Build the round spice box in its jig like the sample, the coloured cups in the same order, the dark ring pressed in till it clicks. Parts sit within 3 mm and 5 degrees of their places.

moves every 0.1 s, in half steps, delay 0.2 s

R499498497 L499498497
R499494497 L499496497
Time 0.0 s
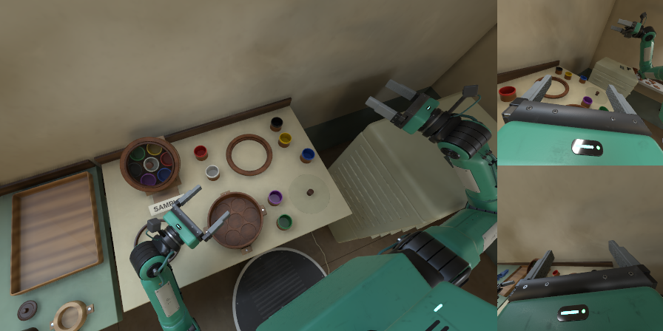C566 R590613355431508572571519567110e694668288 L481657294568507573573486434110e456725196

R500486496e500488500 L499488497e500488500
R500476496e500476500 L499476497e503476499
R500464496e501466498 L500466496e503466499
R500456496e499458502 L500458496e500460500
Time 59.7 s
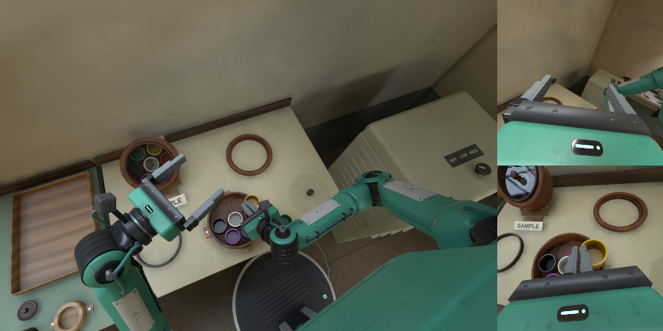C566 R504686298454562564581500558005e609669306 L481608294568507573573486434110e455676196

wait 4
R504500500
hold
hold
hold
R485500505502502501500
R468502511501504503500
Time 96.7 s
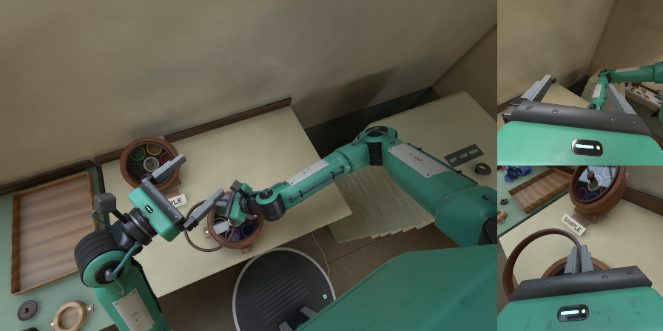C566 R483684301420556521525500597006e609643333 L481608294568507573573486434110e456676196

R603496523
R591502521
R578506516
R556508511
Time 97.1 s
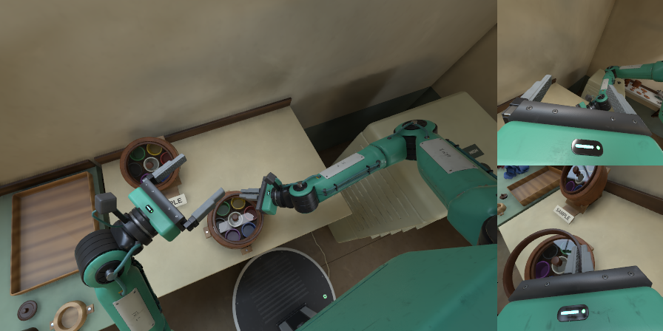C566 R505683307420556521525500597006e633637333 L481608294568507573573486434110e456676196

R536506508
R516502502
hold
hold
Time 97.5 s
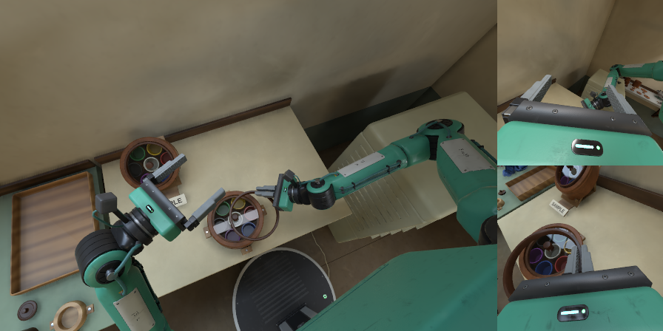C566 R514685309420556521525500597006e642634331 L481608294568507573573486434110e456676196

hold
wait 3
R486500499
R468500498502500501500
R453502499504500500500
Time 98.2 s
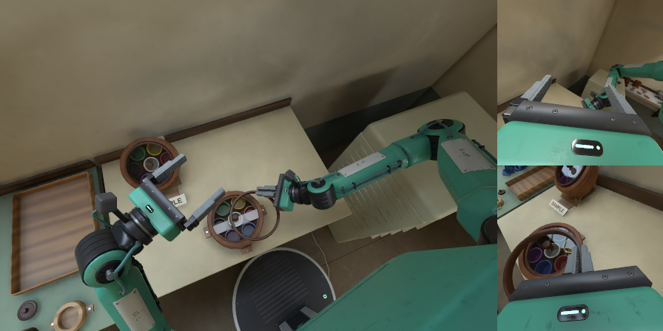C566 R514685309420556521525500597006e641634332 L481608294568507573573486434110e456676196

R447504498507500498500
R449510497507500498500
R456514498507500498500
R473520498
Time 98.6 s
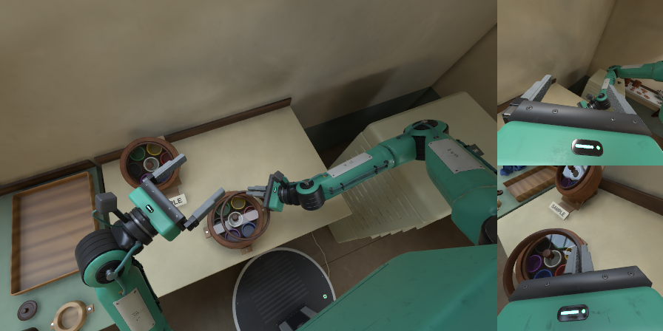C566 R503686309420556523525496597006e629639333 L481608294568507573573486434110e456676196

R488522497
R497522497
R501520498
R501516496
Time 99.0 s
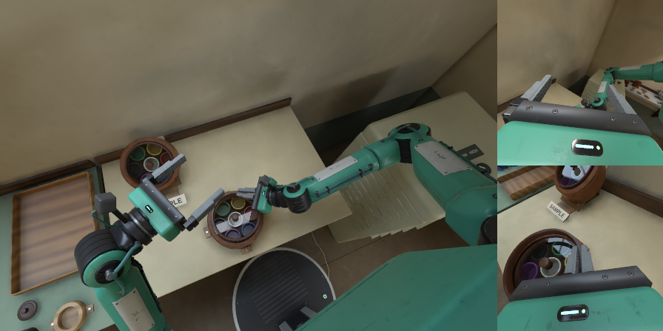C566 R498691308420556524525493597006e625642332 L481608294568507573573486434110e456676196

R501512496497500501500
R501510496493500502500
R501508496493500502500
R501506498495500502500
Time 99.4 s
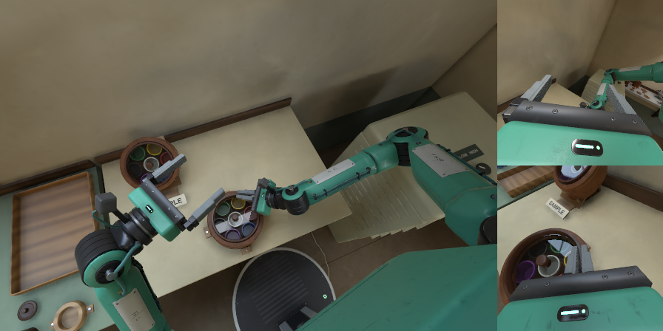C566 R498695308420556523525495597006e625644331 L481608294568507573573486434110e456676196

R501506498
R503504499497500501500
hold
hold
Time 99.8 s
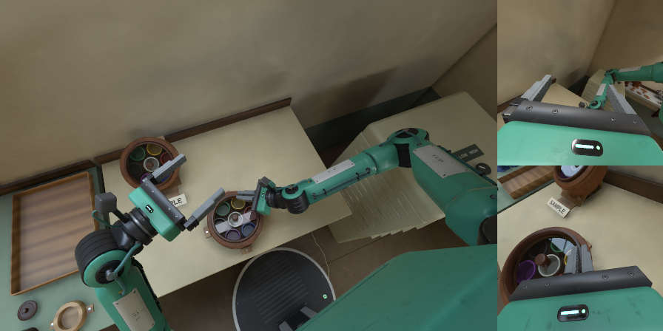C566 R498696308420555521525499597006e626644330 L481608294568507573573486434110e456676196

hold
R501498498502500501512
hold
R501498498500500500500
hold
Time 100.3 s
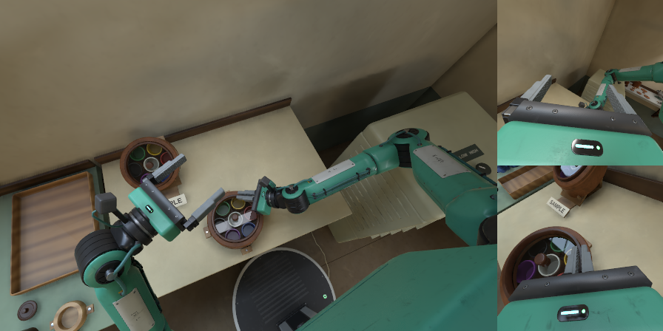C566 R498697308420555521525499597019e626644330 L481608294568507573573486434110e456676196

R501492498
R501478496
R506470479501500498515
R514470454
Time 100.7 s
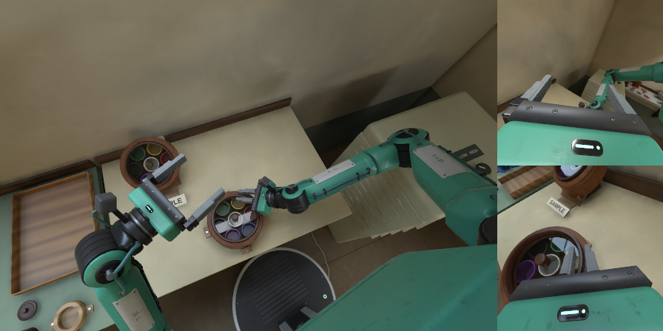C566 R498695308420556521525499597018e626643331 L481608294568507573573486434110e456676196

R519478435500500496540
R524488423498500493540
R523498425498500495540
R521508437497500497536
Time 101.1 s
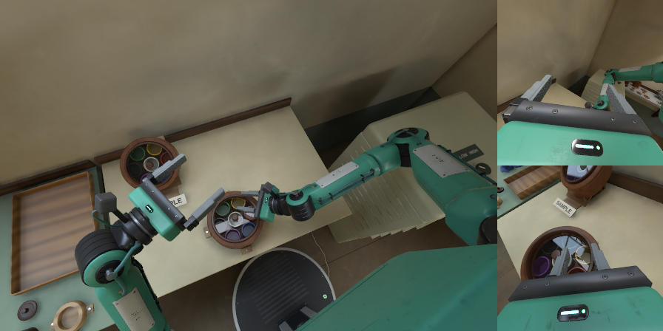C566 R501690297421558521525499597065e625645329 L481608294568507573573486434110e456676196

R514514458499500497500
R507520481
R502522494
R501518498
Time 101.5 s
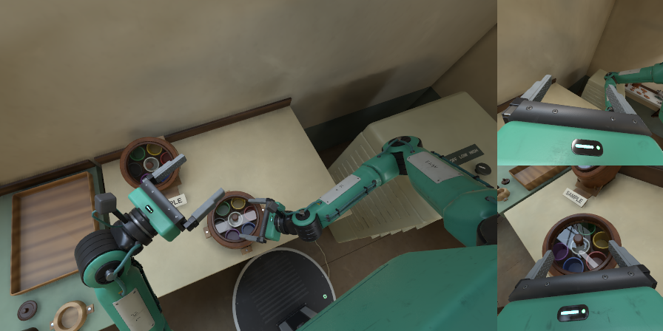C566 R505692286423560520525499597110e624650326 L481608294568507573573486434110e456676196

R501514498
R503514499
R503518499
R503522499
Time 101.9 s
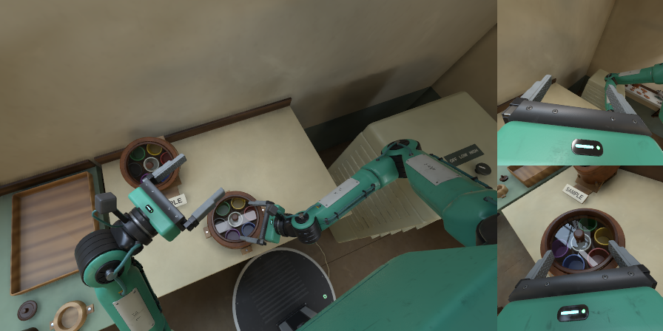C566 R504695286422559520525500597110e625651324 L481608294568507573573486434110e456676196

hold
R503524499
hold
hold
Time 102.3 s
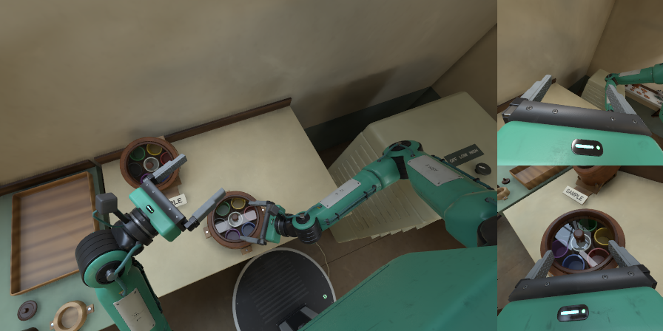C566 R505695286421558520525500597110e625652324 L481608294568507573573486434110e456676196

R503506499
R503484499
R505450498
R508416497502500501500
R516404493
